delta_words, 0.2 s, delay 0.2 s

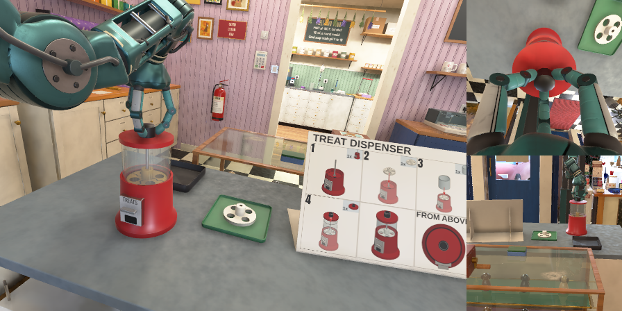R -177 165 554, 1 100 0, 83 0 -56, 29, tips 0 -23 151, 20 11 151, -20 11 151. Base. Camera 410, 4 35 94, 99 -12 0

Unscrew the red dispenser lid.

R near 1 ccw 28 open 2t500499500i501501500m499501500 B500500500
